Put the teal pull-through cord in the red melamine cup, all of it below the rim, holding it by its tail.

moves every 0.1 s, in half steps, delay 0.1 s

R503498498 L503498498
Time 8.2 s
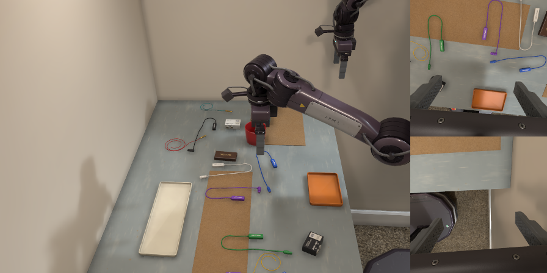C536 R616690599500600500511500599110e683587586 L527676483500600500511500599110e602653442

B502499502
B508496509
B517492518
B525488526
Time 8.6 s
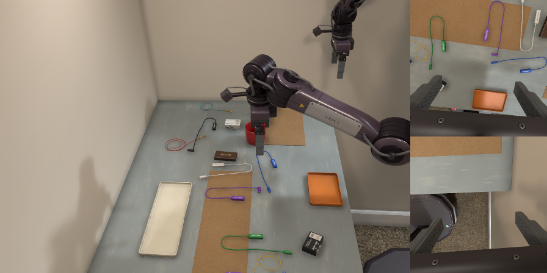C536 R612689599500600500509500600110e680587587 L525676481500600500509500600110e601653442

L495504499 B532485533
B538483540
B543481545
B547480549
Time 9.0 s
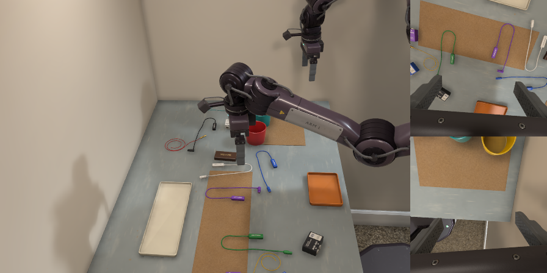C536 R578690598500600500496500600110e645587595 L507676470500600500496500600110e586653441

B549479552
B550479553
B549479552
B547479549
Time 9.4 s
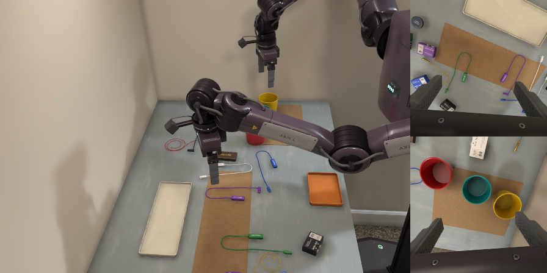C536 R541690592500600500482500598110e614587598 L489676455500600500482500598110e574653438

R505496497 B544481546
B539483542
B533485535
B526488528
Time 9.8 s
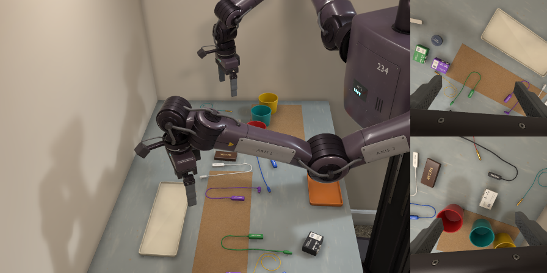C536 R507690580500600500469500595110e577587596 L474676437500600500469500595110e560653432

B519491520
B511495511
hold
hold
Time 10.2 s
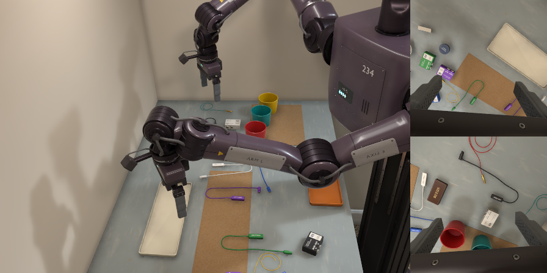C536 R494690575501600500464500593110e560586594 L468676430500600500464500593110e554654429

R505502511501510502460 L506496499 B500500500
R497510525503520501460
R490516537503528501460
R491518543503536501500
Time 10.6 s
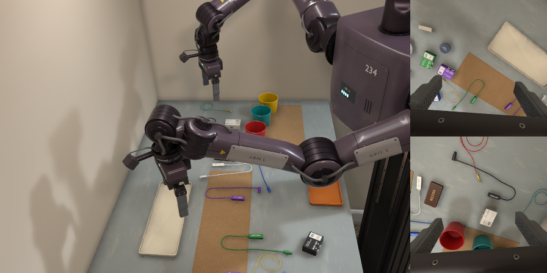C536 R494691579500600501474499596109e560587594 L469676431500600500464500593110e554653429

R494516544502538503460
R496516544502536503460 L508498498
R495516545504536502460
R493516546504538502460
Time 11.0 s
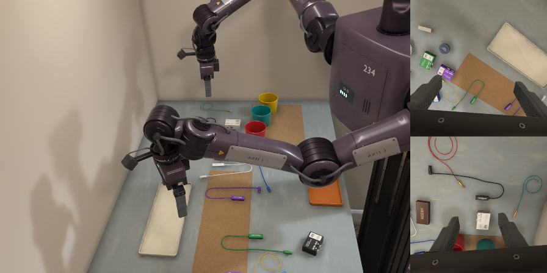C536 R492696589499600502502498600052e559591596 L469676430500600500464500593110e554653429

R493518546502538503468
R495518545502538503500
R495516545503536505500
R495516545503536505500
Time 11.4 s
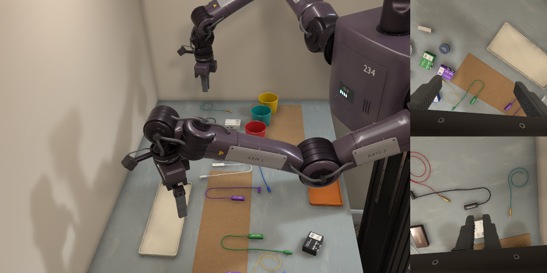C536 R489700599498600505531496595012e558595597 L469676431500600500464500593110e554653429

R493516546502538503500
R495516545502538503500
R494518544503536505500
R494518544503536505500
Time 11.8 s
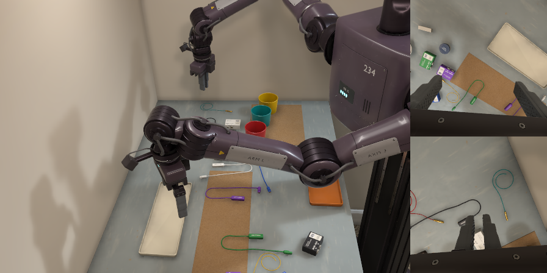C536 R487704610497600507557496582012e557600598 L469676430500600500464500593110e554653429

R495520543502538503500
R496524540502538503500
R495530538503536505500
R496534535503536505500
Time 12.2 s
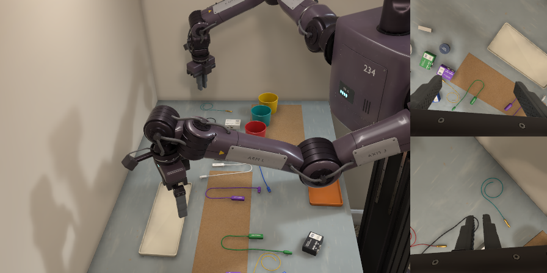C536 R485710619497600509578497563012e554607599 L469676430500600500464500593110e554653429

R499538529501536506500
R499540522501538506500
R500544516501538506500
R503546510501536506500
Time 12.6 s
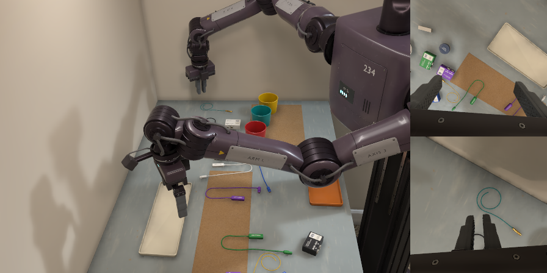C536 R484721626496599511594500535012e552618600 L469676430500600500464500593110e554653429

R503538505500530504500
R503528501499522503500
R503514498499512503500
hold
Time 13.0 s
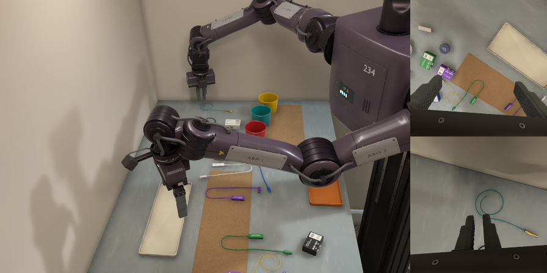C536 R483728627495599511598502518012e551624599 L469676430500600500464500593110e554653429

R506496499
hold
hold
hold
R505496497
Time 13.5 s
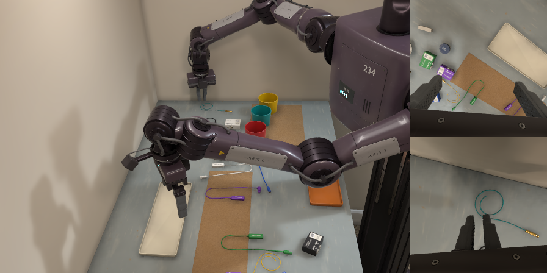C536 R483728627495599512598503518012e551624599 L469676430500600500464500593110e554653429

R507494496
R508494498
hold
hold
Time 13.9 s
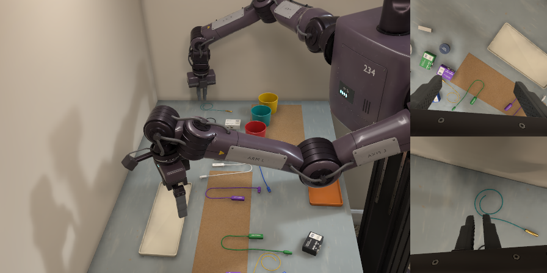C536 R484727626495599512598503518012e551622600 L469676430500600500464500593110e554653429

R505520509496508500500
R507544519492514502500
R508552516492514502500
R508546509494512501500
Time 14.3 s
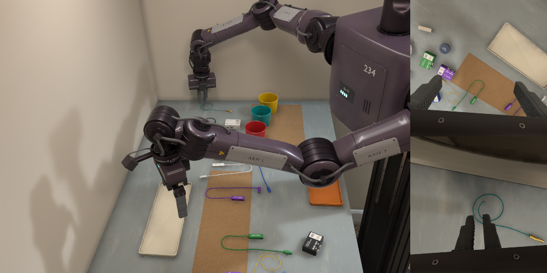C536 R484734629495600508599504511012e550629599 L469676430500600500464500593110e554653429

R507530500
R505516497
hold
hold
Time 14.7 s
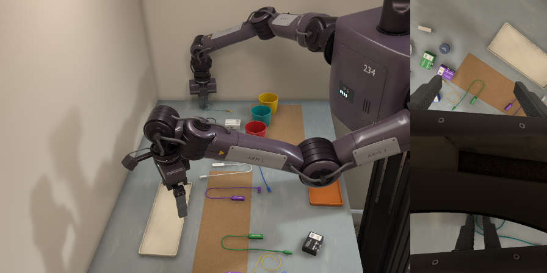C536 R484740630495600506600504507012e548636597 L469676430500600500464500593110e554653429

hold
R505504497498500501488
hold
hold
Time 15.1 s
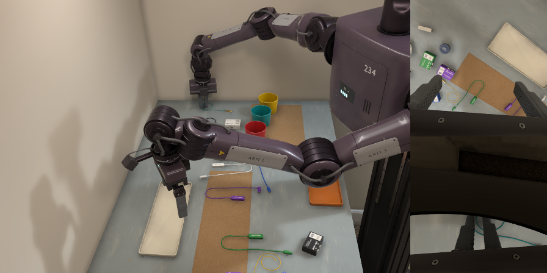C536 R484740630495600505600505507012e548637597 L469676430500600500464500593110e554653429

hold
hold
hold
R504498495
R503476493502498499500
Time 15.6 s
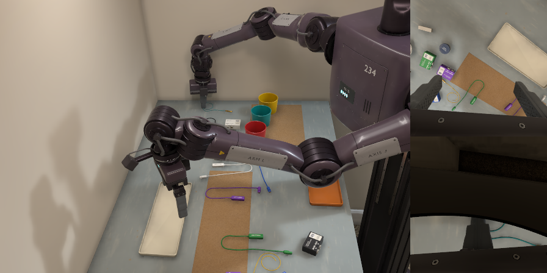C536 R484740630495600505600505507000e548637597 L469676430500600500464500593110e554653429

R503448489502496499500
R510416485502486496500
R517398482505476492500
R526394482505472492500
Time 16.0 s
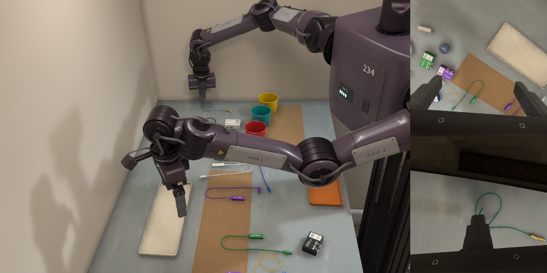C536 R484730628496600506599503512000e550627599 L469676431500600500464500593110e554653429

R538398482505472492500
R548402483505474492500
R553406484503476493500
R558408484503476493500
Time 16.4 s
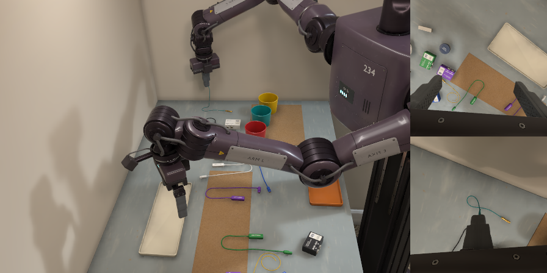C536 R491708625500599510595496532000e556603599 L469676430500600500464500593110e554653429

R559410485504474491500
R556410485504474491500
R554408486505476492500e541432471
R550404486505474492500e539434464
